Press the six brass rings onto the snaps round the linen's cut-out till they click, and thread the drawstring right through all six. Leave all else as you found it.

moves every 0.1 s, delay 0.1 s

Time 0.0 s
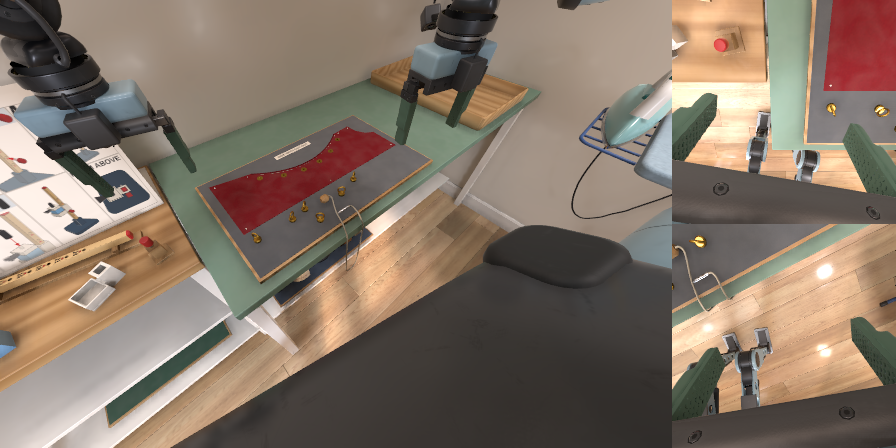C553 R541557347500600500589500546110e604492304 L424562321501600500589500545110e395518252

hold
B500499500
B501496501
B503493503
B504489504
B506486505
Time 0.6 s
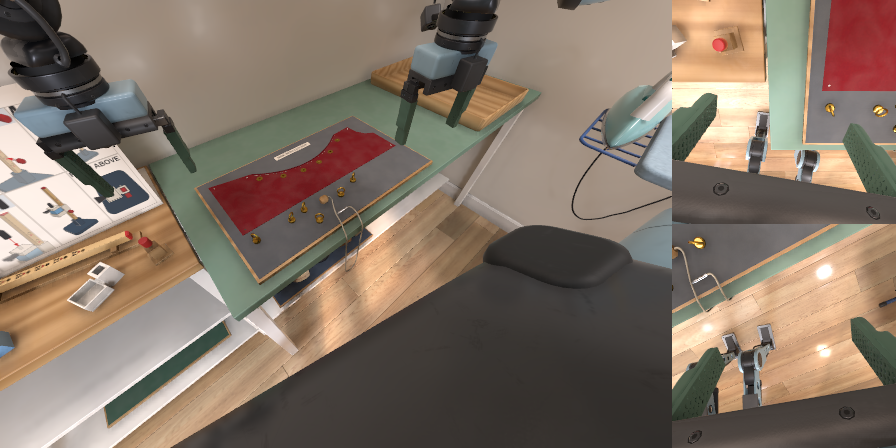C553 R541557347500600501589500546110e604493304 L424562321501600500589499545110e395518252

B507482506
B508479508
B509477509
B510474510
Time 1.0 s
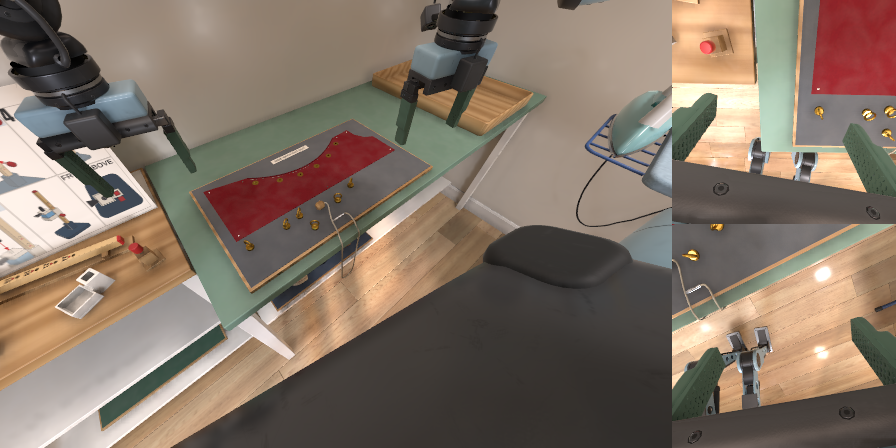C553 R541557347500600500589500546110e604492304 L424562321501600500589499545110e395518252

B511471510
B512468511
B513467512
B514465513
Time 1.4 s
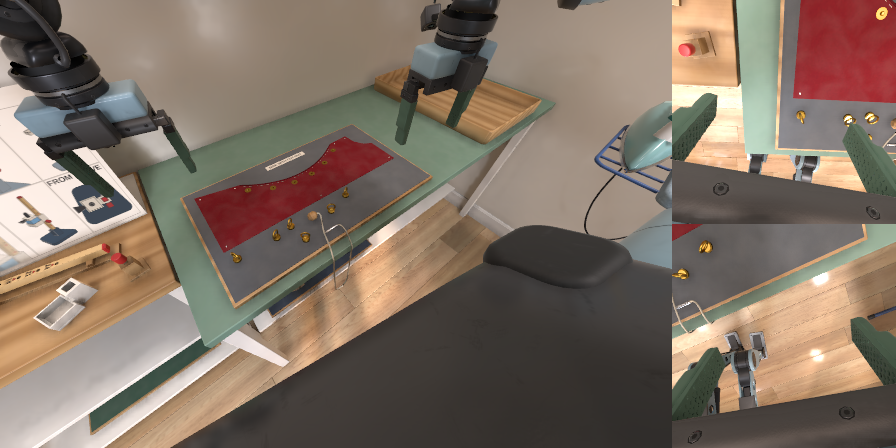C553 R541557347500600500589500546110e604492304 L424562321501600500589499545110e395518252

B514464513
B515463513
B515462514
B515462514
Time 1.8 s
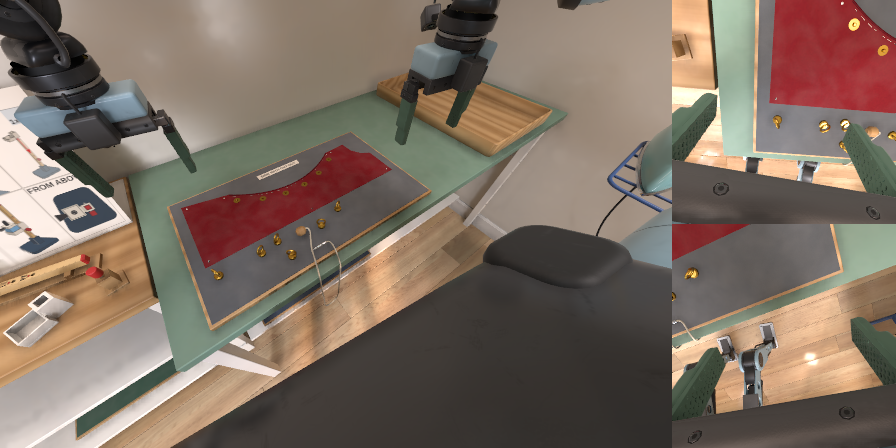C553 R541557347500600500589500546110e604492304 L424562321501600500589499545110e395518252

B515461514
B515461514
B515462513
B514464513
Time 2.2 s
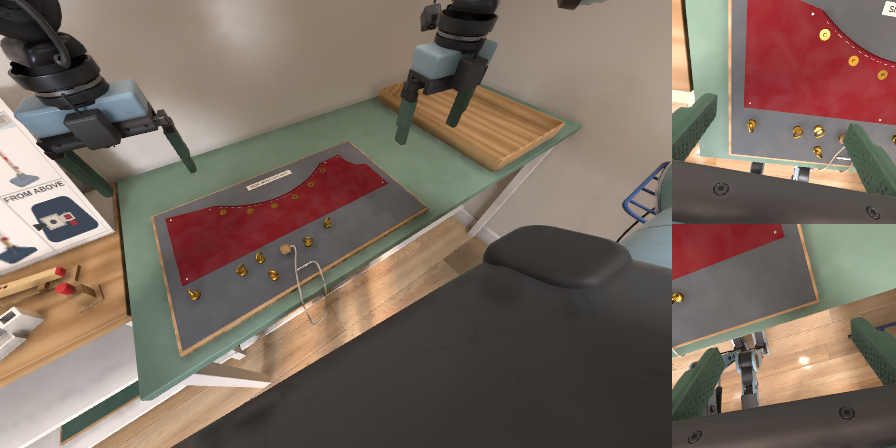C553 R541557347500600500589500546110e604492304 L424562321501600500589499545110e395518252

B514465513
B513466513
B512468511
B512470511
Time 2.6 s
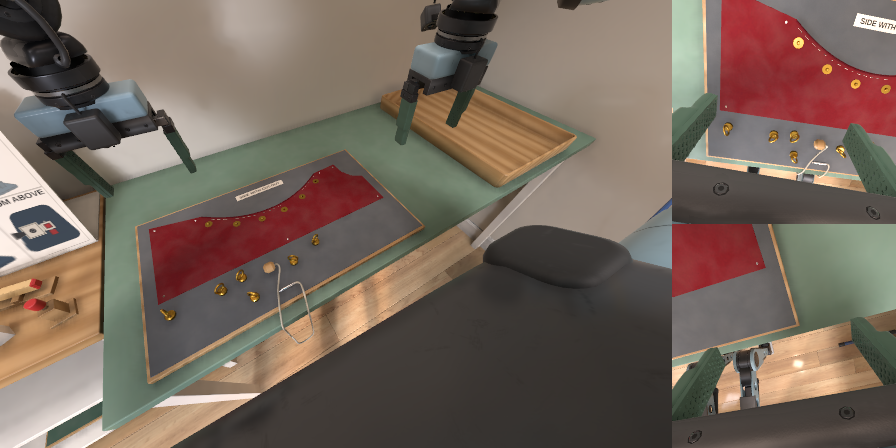C553 R541557347500600500589500546110e604492304 L424562321501600500589500545110e395518251

B511472510
B510475509
B508478508
B507481507
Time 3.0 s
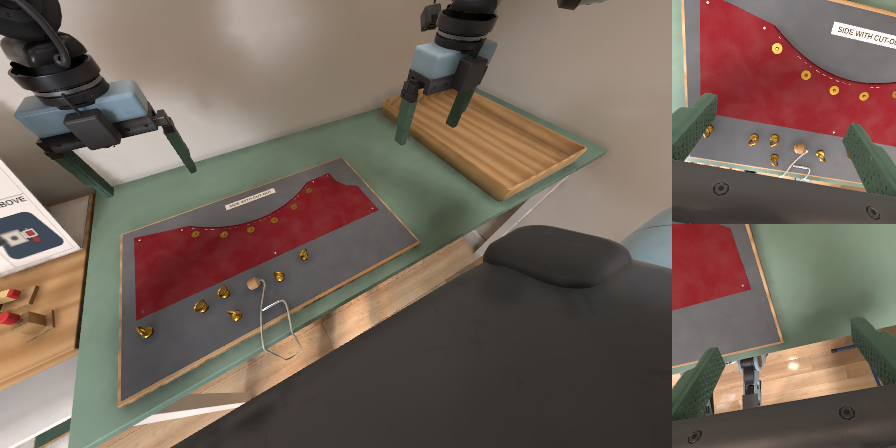C553 R541557347500600500589500546110e604492304 L424562321501600500589500545110e395518251

B506484506
B505487504
B503491503
B502495502
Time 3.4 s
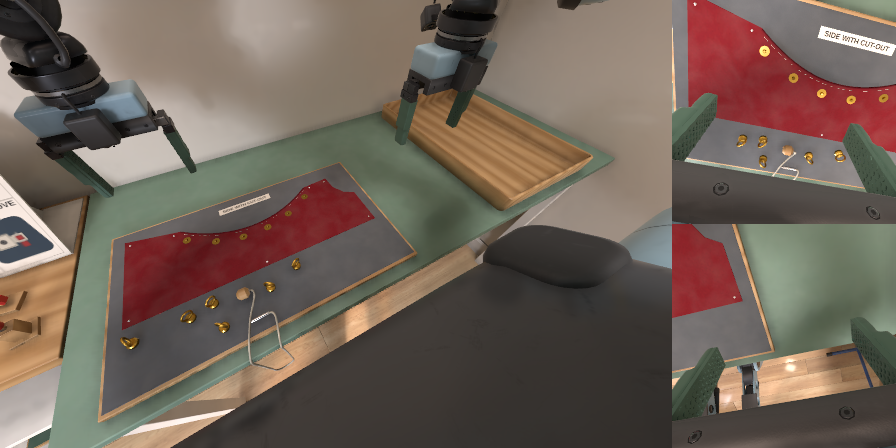C553 R541557347500600500589500546110e604492304 L424562321501600500589500545110e395518251

hold
hold
hold
hold
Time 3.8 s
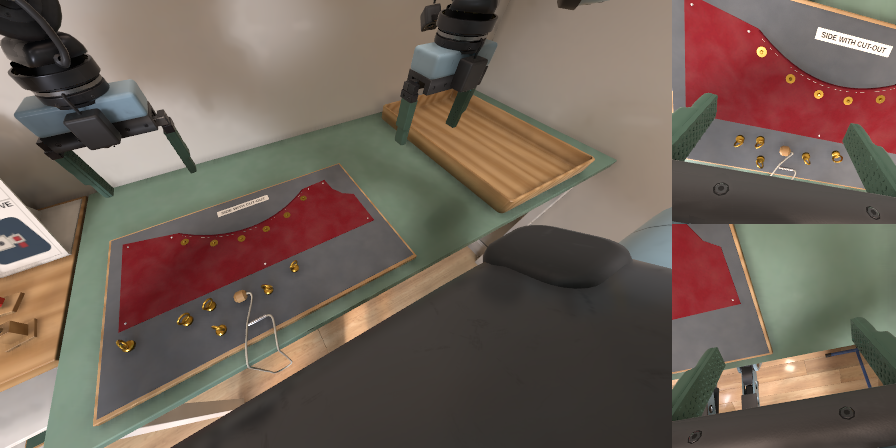C553 R541557347500600500589500546110e604492304 L424562321501600500589500545110e395518252

hold
R500497500 L500497500
R500490500e500490498 L500490500e500500501
R500482500e499480497 L500481500e501496502
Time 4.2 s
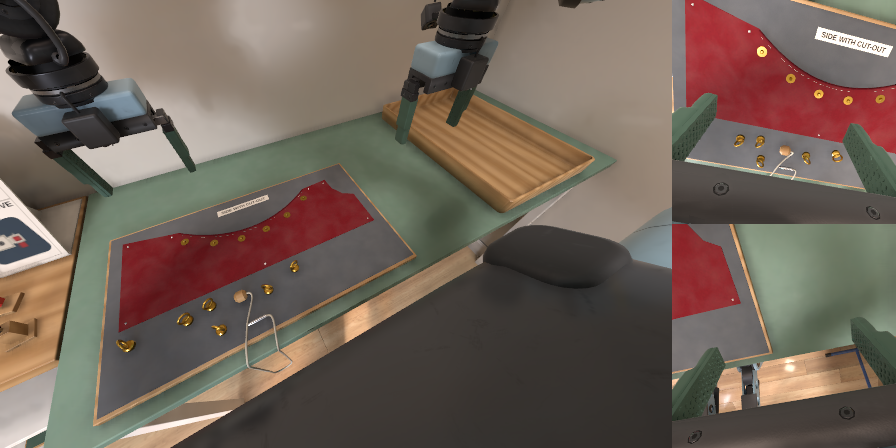C553 R541557347500600500589500546110e604493304 L424561321501600500589500545110e395518252

R500476500501500500500e499475496 L500475500501500500500e503488501
R500473499e499476496 L500472499e504485501
R500473499e499476496 L500473500e504483501
R500477500e498477497 L500478500e504483500
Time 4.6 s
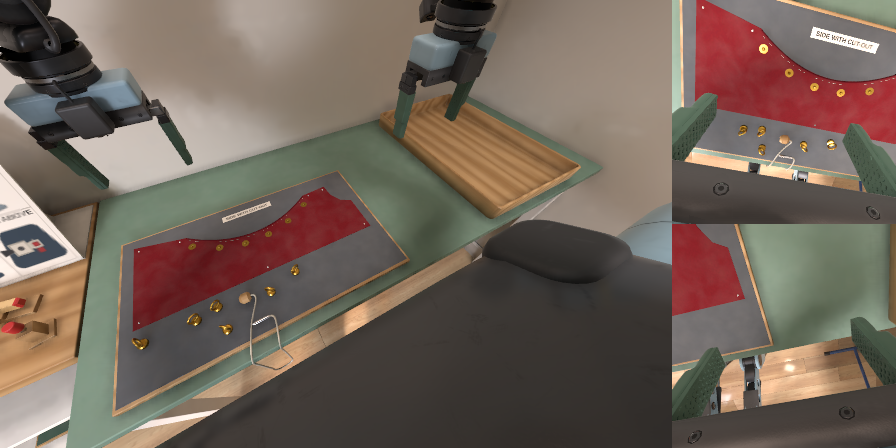C553 R540555349500600501589499546110e602493305 L423559323501600501589499545110e395524254

R500481501e498479498 L501482500e504484500
R499482501e499480499 L500483500e504485500
R499485500e499480499 L500484500e504485500
R500490500499500500500e498481500 L500490500499500500500e504488500
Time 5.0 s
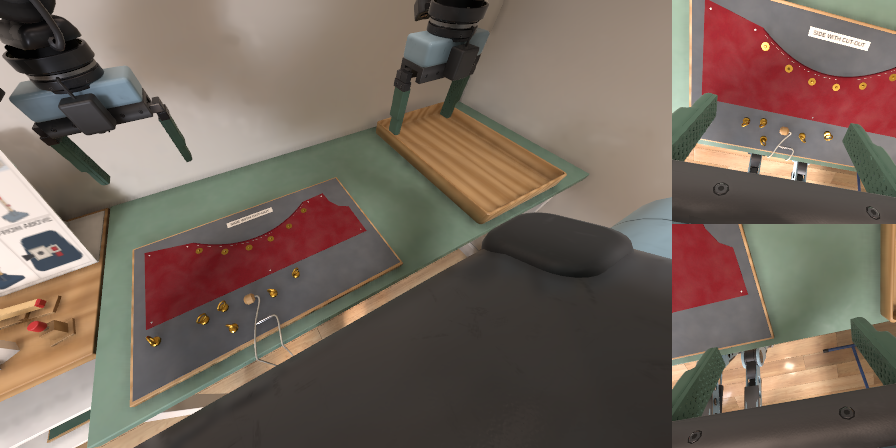C553 R539555352500600501589499546110e600492306 L421560326501600501589499545110e395526257

R500498500 L500499500e502497500
hold
hold
hold
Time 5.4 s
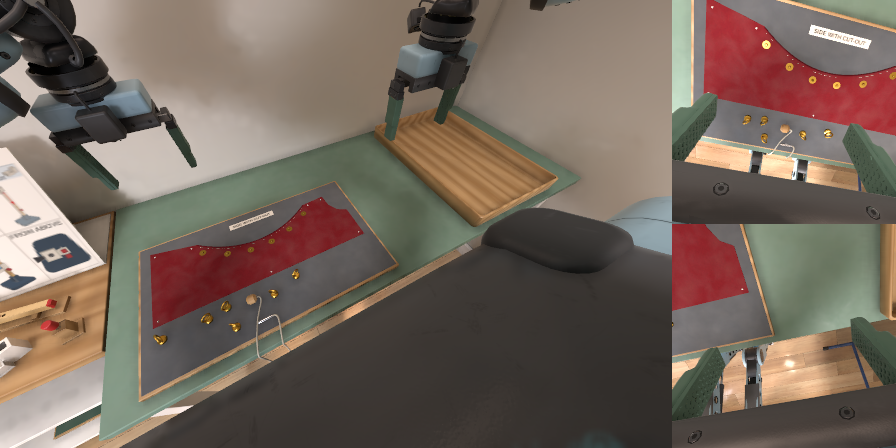C553 R538559354500600500589500546110e599492308 L421564327501600499589500545110e395528258

hold
hold
R501499501
R502498501500501501500
R504497501501502502500
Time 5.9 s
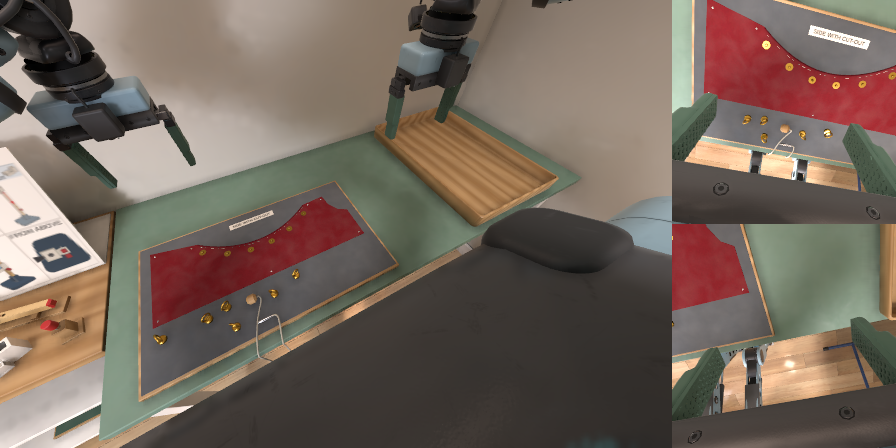C553 R538558354500600500589500546110e599492308 L421563327501600500589500545110e395528258

R506496502502502502500
R508496503502503503500
R510495504501504504500e512502493
R511494504502504505500e514502491
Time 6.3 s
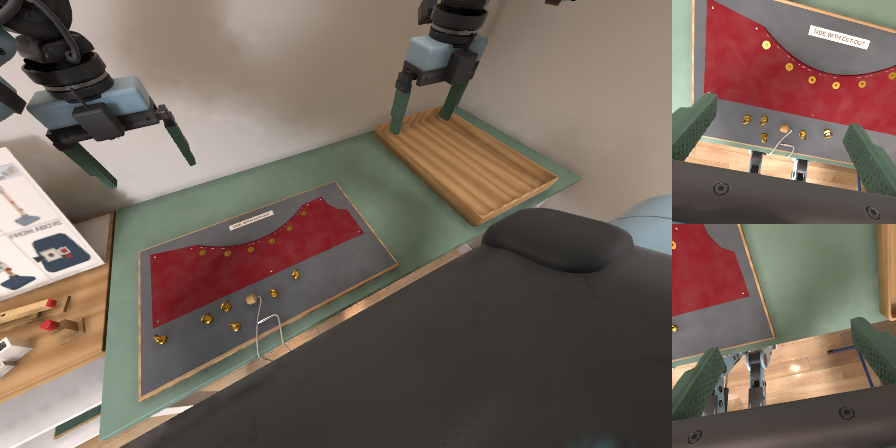C553 R540557355496600502590502543110e603493306 L421563327501600500589500545110e395528258

R512494504502504506500e517505490
R513494504502505507500e518508490
R514494504502505507500e520510489
R514494504503505508500e521512488
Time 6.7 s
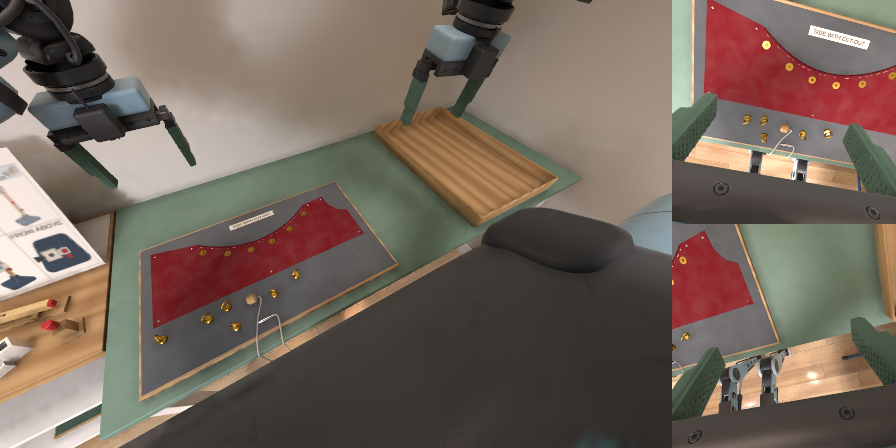C553 R546555356488599506592509537110e610496302 L421563327501600500589500545110e395528258

R513494504503506510500e522515488
R512495503502506511500e522518488
R511496503502505511500e521521489
R509498503502504512500e520523490
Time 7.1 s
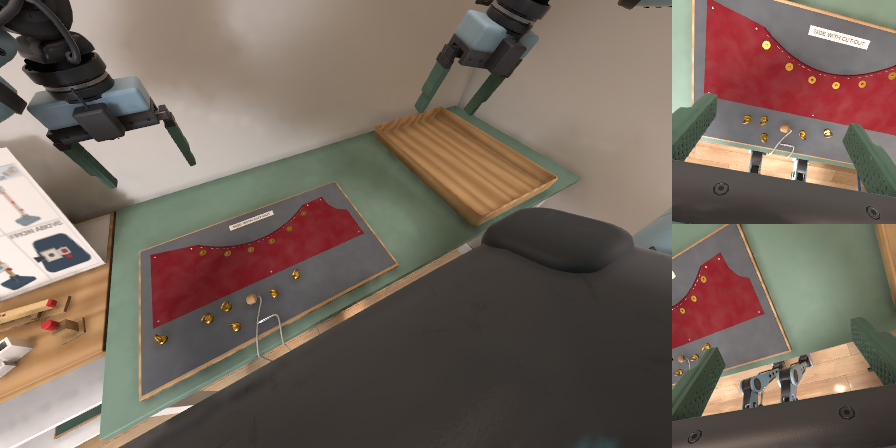C553 R551552358474596511593521530110e619502297 L421563327501600500589500545110e395528258

R505498503502504513500e519525491
R502499502502503513500e518530493
R499501501501502513500e515533496
R495503501501502514500e512534498
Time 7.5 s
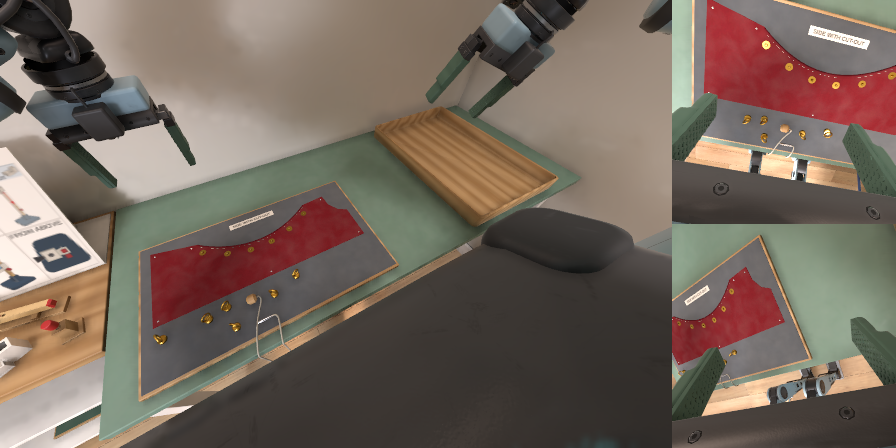C553 R554551359457589516589538526110e628514293 L421563327501600500589500545110e395528258

R491506501500501514500
R486508500499499513500
R481513498498497512500e500539510
R475516496497495511500
